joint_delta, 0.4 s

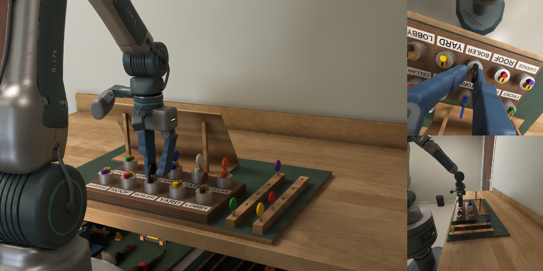R joints -29 11 126 1 44 8, 381 198 78, -1 1 -100, -34 94 2, 18. Torso joints 114. Camera -228 -723 498, 61 74 -30, 76 -65 -5

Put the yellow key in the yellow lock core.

R501466476499557501500
